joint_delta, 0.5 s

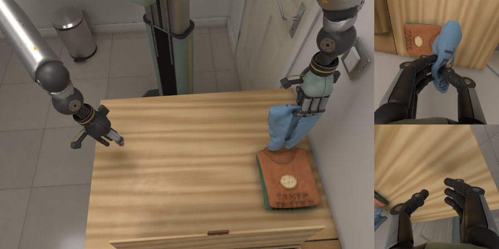R joints 88 -13 -113 68 -54 15 -99, 466 209 134, -11 26 -96, 6 -96 -27, 32, tips 0 -26 145, 23 24 146, 0 24 147, -23 24 146. L joints -27 143 -94 119 39 14 142, 111 671 273, 14 12 -98, -75 -63 -19, 3, tips 0 11 143, 23 -6 145, 0 -10 147, -23 -6 145. Torso joints 857. Base. Camera 616 627 925, -37 -28 -88, -57 82 -2

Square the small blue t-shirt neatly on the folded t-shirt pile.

R501501501503500499501499t500500500i500500500m500500500r500501500 L384482477506632464514497t500497499i500501500m500504498r500500500 B500500500
